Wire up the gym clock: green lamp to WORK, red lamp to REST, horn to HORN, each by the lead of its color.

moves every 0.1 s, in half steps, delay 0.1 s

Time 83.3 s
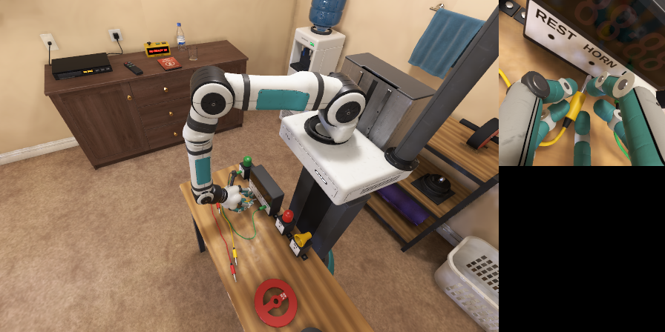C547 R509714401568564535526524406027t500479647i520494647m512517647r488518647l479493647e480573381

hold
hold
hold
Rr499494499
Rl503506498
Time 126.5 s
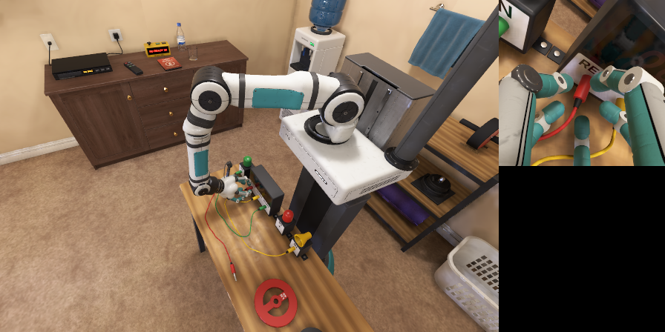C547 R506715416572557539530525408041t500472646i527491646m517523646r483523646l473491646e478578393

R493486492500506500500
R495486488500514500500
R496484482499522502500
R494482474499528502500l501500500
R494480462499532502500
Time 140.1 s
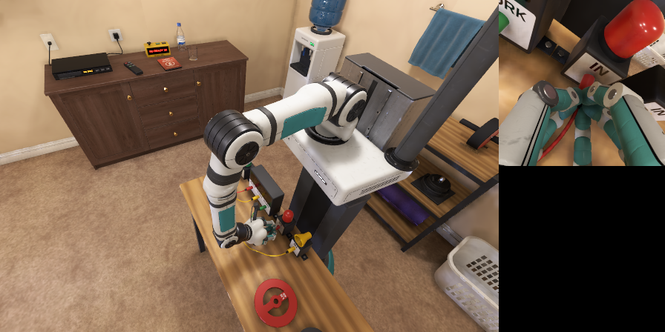C547 R534716366571558539530525408005t500490645i509497645m504508644r493511645l488495646e495578346

R524498514t500508496i488504492m494490493r507488492l514506491
R529498519i488504493
R532498521t500507496i489504493l514506492
R532498521i489503493m496491494r508489492
Rm498491496r509489493l513508493
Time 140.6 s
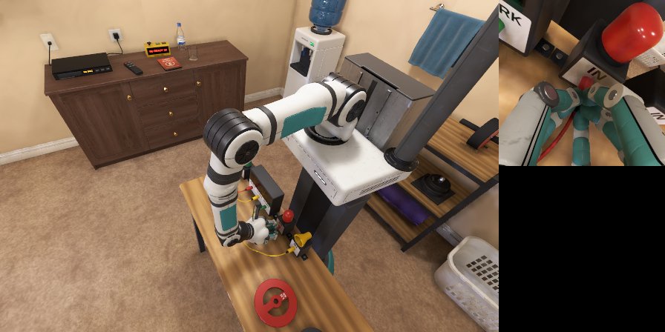C547 R536716367571559539529525408005t500491645i509499645m501508643r491511646l488493646e495577345

Rm498491495r510489492l514508491
Rt500505497i490502494m498492496r509489493l513508492
R525500517t500501499i495500498m502496500r506494496l507506496
R516498512
R507498504l508505496
R502500501m500496499
R497500498
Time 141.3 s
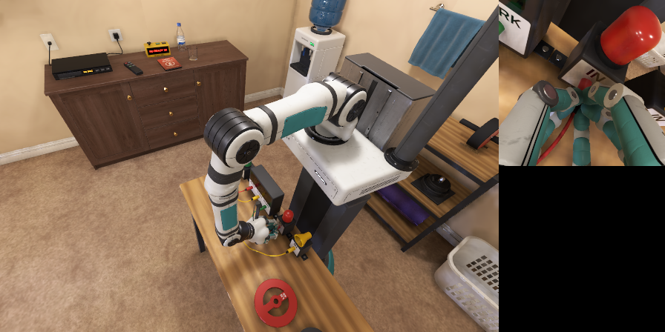C547 R536715367571558539530525408006t500490645i510498646m503508644r491512647l487493647e495577345

R497500498t500497500i500499498m503501500r502498497l503504497
Rt500488501i510496500m509510502r496506499l493501499
R497498501t500482502i516494501m513515503r492511501l486499500
R496498500i515495501m511514502r492511501l485498500
R496496500m507509501l489498501
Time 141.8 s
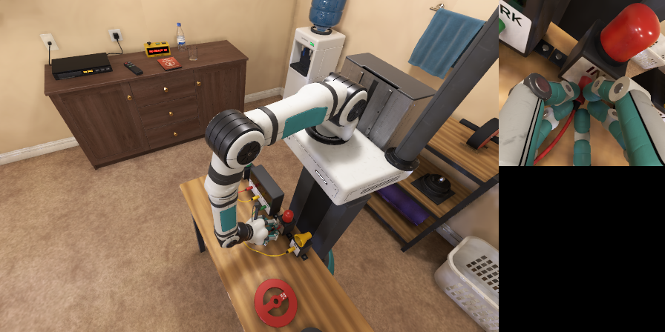C547 R535715366572557539530526408023t500479646i518494646m510515645r489516645l482493646e495578345

R496492500t500497500l495499500
R492488498l499500501
R489484496
R484478491l501500500
R479472488499500502500t500498500i502499500m501502500r499501500l499499499
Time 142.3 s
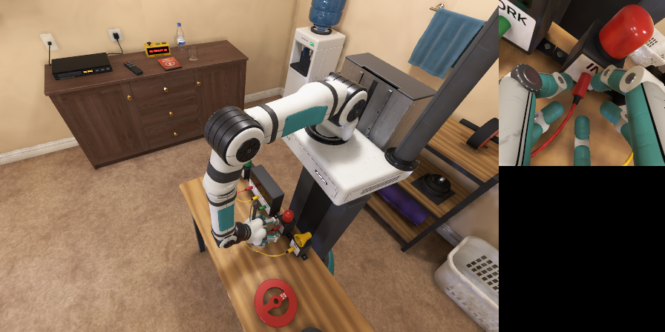C547 R533713365572557539530526408042t500471647i527491646m517524646r483524646l472491647e495575346

R469462485498500503500t500495500i505498500m503504500r497504500l495498499
R462450483497500505500t500491500i508497500m505507500r495507500l492497500
R455440479496500507500t500490500i510497500m506508500r493509500l490497500
R452432475495500509500t500489500i511497500m507509500r493509500l489497500
R450428474495500509500t500489500i511497500m507510500r493509500l489496500
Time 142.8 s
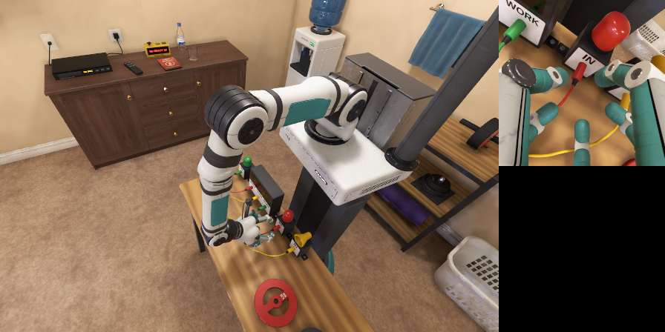C547 R523702360569561538529525407058t500462647i535488646m521530646r479530646l465489646e496563348

R452430475495500509500t500489500i511496500m507510500r493509500l488496500
R457436478495500509500t500489500i511496500m507510500r493510500l489496500
R464444482495500509500t500489500i512496500m507509500r493510500l489496500
R473458487496500507500t500489500i512496500m507509500r493510500l489496500
R482470492497500505500t500489500i512496500m507509500r493510500l489497500
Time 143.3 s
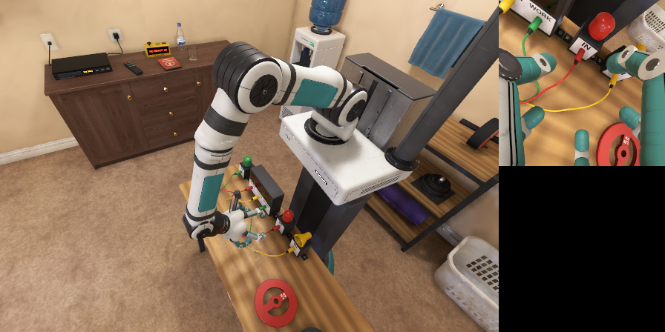C547 R511684353563569535527523406093t500445647i551483646m532544647r468544646l449483646e500545352

R492484498t500489500i511497500m507510500r493509500l488497500
Rt500489500i511497500m507510500r493509500l489497500
Rt500489500i511497500m507510500r493509500l489496500
Rt500489500i511496500m507509500r493510500l489496500
Rt500488500i511496500m507509500r493510500l489496500
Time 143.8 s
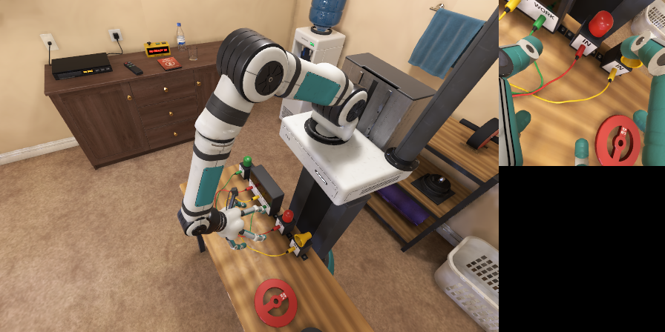C547 R508681352562571534526522406129t500427647i569478647m542558647r458558647l432478647e502542353

Rt500489500i511496500m507509500r493509500l489497500
Rt500492501i510497500m506509500r494508500l490497500
Rt500494500
hold
hold
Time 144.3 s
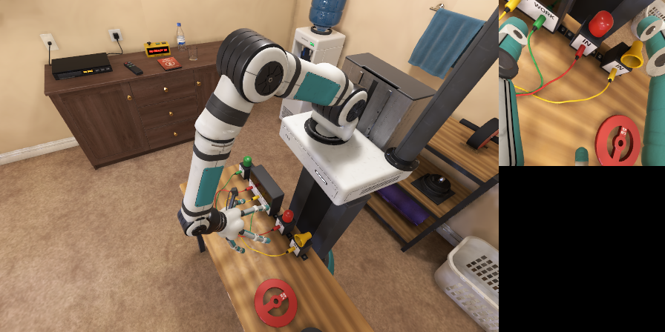C547 R508681352562571534526522406158t500411647i585472647m553573647r447572647l415472647e501542353

hold
hold
hold
hold
hold
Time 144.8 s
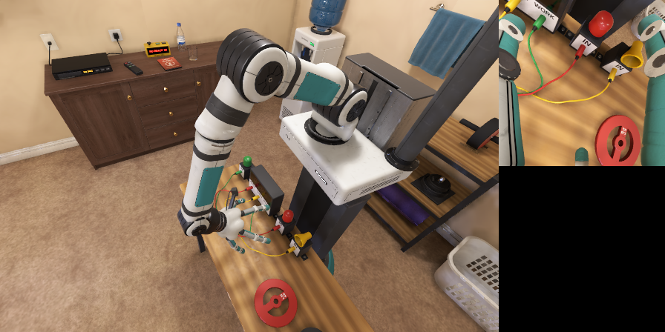C547 R508681352562571534526522406158t500409647i586472647m553573647r447573647l414472647e501542353

hold
hold
hold
hold
hold
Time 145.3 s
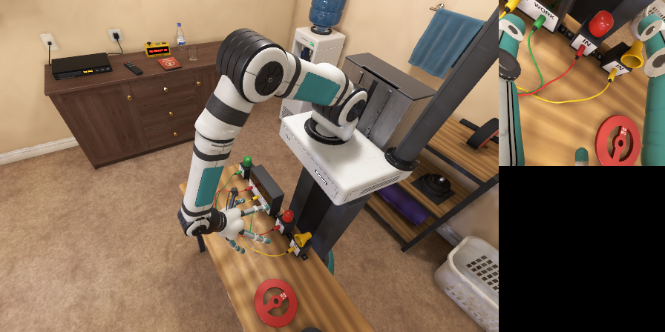C547 R508681352562571534526522406158t500410647i586472647m553573647r447573647l414472647e501542353

done
